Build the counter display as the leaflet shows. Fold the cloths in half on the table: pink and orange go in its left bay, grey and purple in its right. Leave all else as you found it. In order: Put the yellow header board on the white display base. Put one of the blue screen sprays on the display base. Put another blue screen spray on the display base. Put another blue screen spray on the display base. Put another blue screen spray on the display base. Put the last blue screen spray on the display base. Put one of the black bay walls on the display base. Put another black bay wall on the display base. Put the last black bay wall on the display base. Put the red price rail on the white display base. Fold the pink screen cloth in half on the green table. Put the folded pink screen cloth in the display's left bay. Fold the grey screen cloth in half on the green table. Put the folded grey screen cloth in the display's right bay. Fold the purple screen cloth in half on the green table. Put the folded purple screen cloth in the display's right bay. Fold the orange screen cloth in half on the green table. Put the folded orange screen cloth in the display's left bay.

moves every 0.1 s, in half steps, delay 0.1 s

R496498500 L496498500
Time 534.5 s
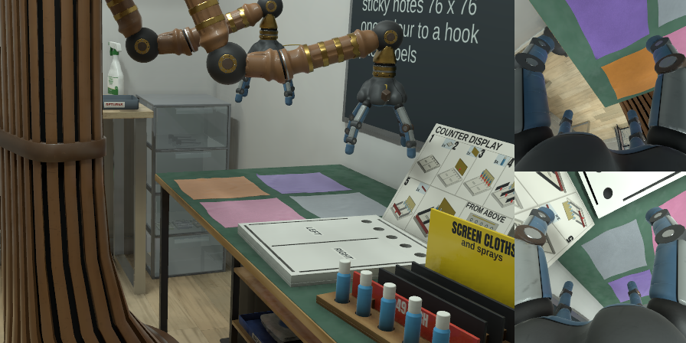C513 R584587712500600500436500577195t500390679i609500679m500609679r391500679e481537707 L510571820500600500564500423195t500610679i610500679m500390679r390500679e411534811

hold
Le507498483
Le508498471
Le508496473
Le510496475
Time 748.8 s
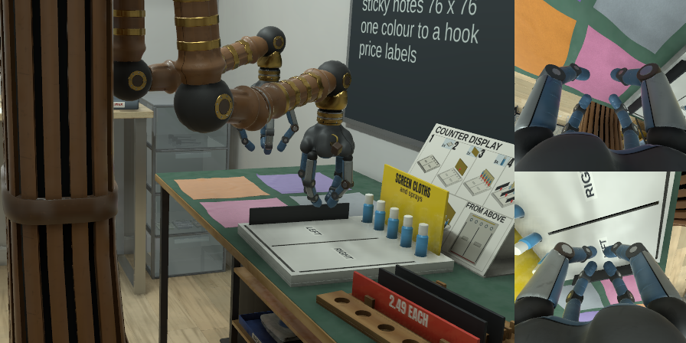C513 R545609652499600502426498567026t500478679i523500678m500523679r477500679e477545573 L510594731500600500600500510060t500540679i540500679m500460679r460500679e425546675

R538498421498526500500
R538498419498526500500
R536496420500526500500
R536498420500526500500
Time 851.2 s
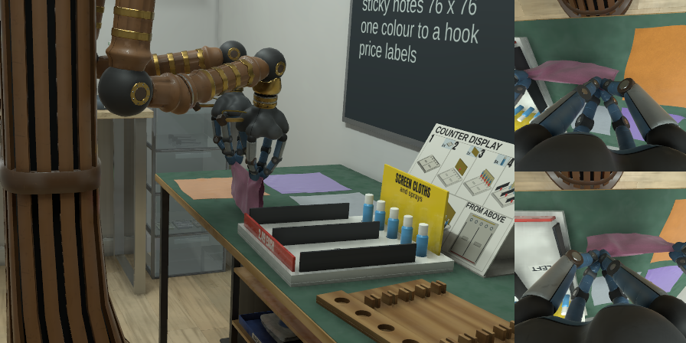C513 R505604692494598516542487590000t500489680i509498683m500509683r489502681e435545607 L488604736506598483409512540001t500511680i511503684m498490684r488498680e382543726

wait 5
L500498500
R502500500 L502500502
R506502500 L506504502
R512506503 L510506505
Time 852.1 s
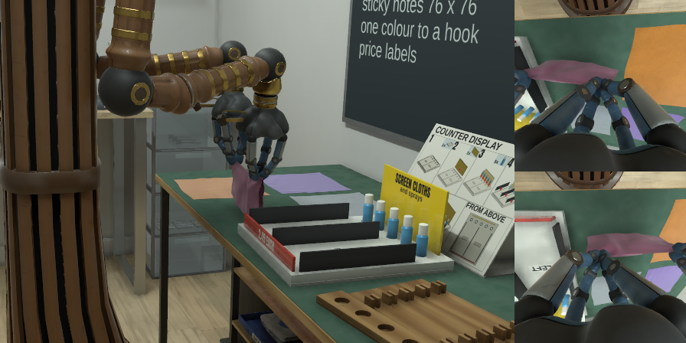C513 R505604692494598516542487590000t500489680i509498683m500509683r489502681e436545608 L489604737506598483409512540001t500511680i511503684m498490684r488498680e383543726

R516508503 L514506505
R520512505 L517510507
R521514508500500500500 L521514508
R525518508 L525516510
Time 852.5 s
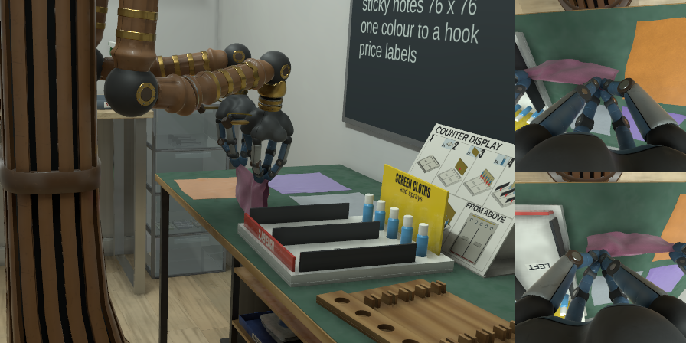C513 R508606694494598516542488590000t500489680i509498683m500509683r489502681e439545609 L492606738506598483409512540001t500511680i511503684m498490684r488498680e386544727

R527522508 L527520512
R527524510 L527524510
R525524510 L525526510
R525524508 L523524510
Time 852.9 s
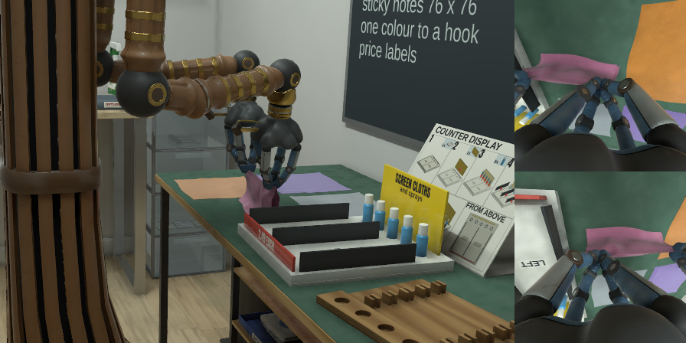C513 R514611696494598516542488590000t500489680i509498683m500509683r489502681e444545612 L498611740506598483409512540001t500511679i511503684m498490684r488498680e393545727

R525526508 L523524510
R525528510 L525526510
R525528508 L523528510
R523528508 L523528510
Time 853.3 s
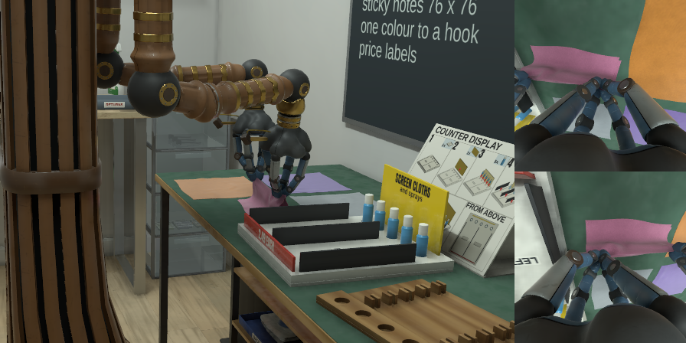C513 R521617698494598516542488590000t500489680i509498683m500509683r489502681e449546615 L504617742506598483409512540001t500511679i511503684m498490684r488498680e399545727

R523528508 L521528510
R521530508 L521528510
R521528508 L521528508
R520526505 L519524507
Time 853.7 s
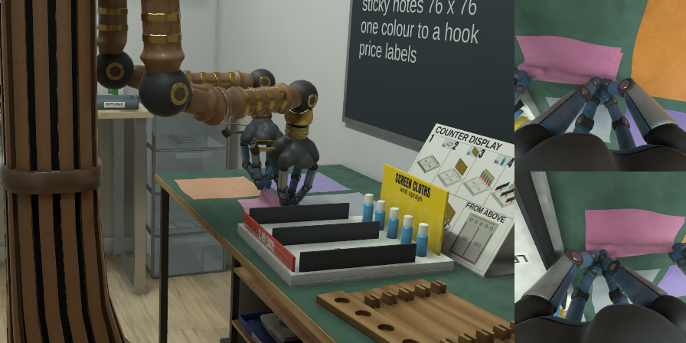C513 R526624700494598516542488590000t500489680i509498683m500509683r489502681e454545618 L510624745506598483409512540001t500511679i511503684m498490684r488498680e406546728

R518522505 L516520507
R516518505 L514518505
R512514503 L512514505
R508510501 L506510502
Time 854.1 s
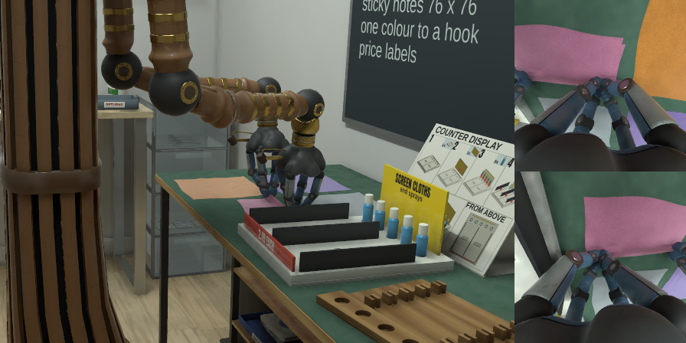C513 R530630702494598516542488590000t500489680i509498683m500509683r489502681e459545620 L514629746506598483409512540001t500511679i511503684m498490684r488498680e411546728

R506506500 L504506502
hold
R500500498
hold
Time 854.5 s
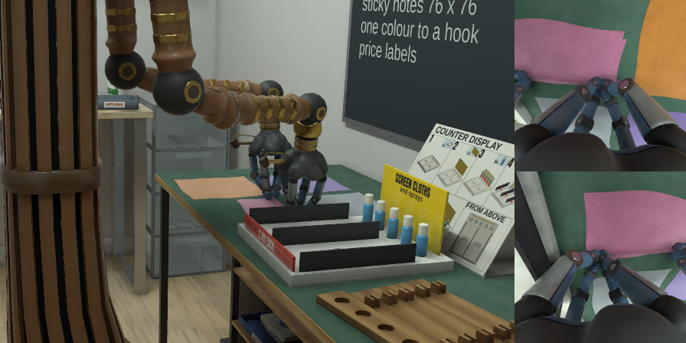C513 R532631702494598516542488590000t500489680i509498683m500509683r489502681e460545621 L515631747506598483409512540001t500511679i511503684m498490684r488498680e413546728

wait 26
Rt500522485i462502475m500465475r533498477 Lt500479487i462497475m502539475r532502478
Rt500510492i477502486m500480485r519498486 Lt500491492i477497485m502524485r518502486
Rt500490497i506501495m500507494r490498499 Lt500510498i505497494m502496495r494502496
Rt500478501i523502496m499523497r476498501 Lt500521500i522497496m502478497r478502501
Rt500480501i528502496m499527501r474498501 Lt500520501i526497498m502474498r476502501
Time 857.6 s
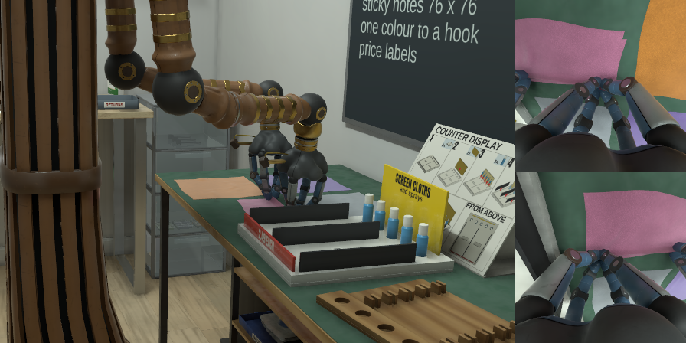C513 R532631702494598516542488590003t500487678i510499682m500510680r488502679e460545621 L515631747506598483409512540003t500513678i512503682m498489683r487498678e412546728

Rt500485501i523501499m500522501r482500500 Lt500517501i523499499m501475498
Ri510500500m500509500r494500499 Lt500507500i510500499m500489498r493500499
Li502500499m500497499r498500500
Lm500501500
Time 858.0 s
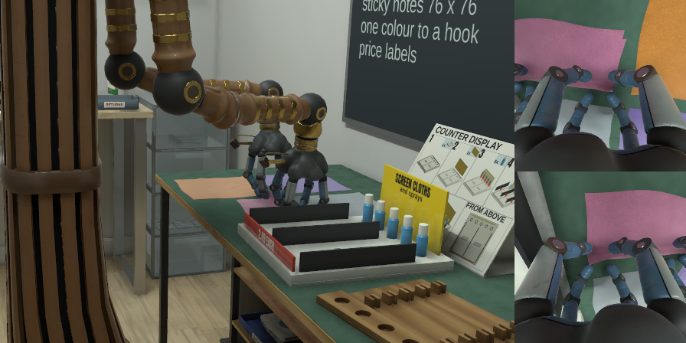C513 R532631702494598516542488590049t500465679i535500678m500534679r465500679e460545621 L515631747506598484409512540051t500535679i536500678m500464678r465500679e412546728

Lt500499500
Rt500501500 Lr501500500
hold
R498498500
R496498504 L500498494
R495496508 L503496488
R495492510 L503492488
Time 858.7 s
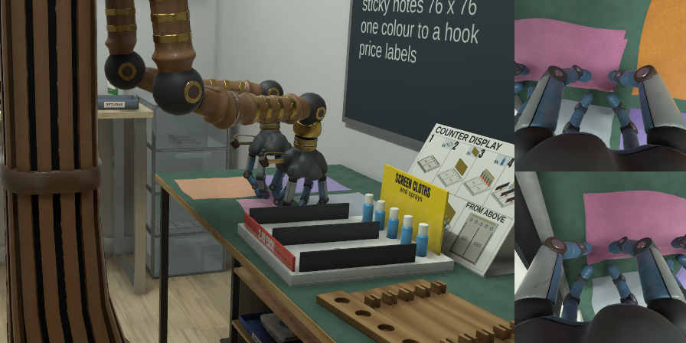C513 R531631703494599516542488590049t500466679i535500678m500535679r465500679e460545621 L516631746506598483409512540049t500534679i535500678m500465678r465500679e412546728

R495490508 L503490490
R493488508 L501488490
R493486508 L501486490
R495484508 L503484490
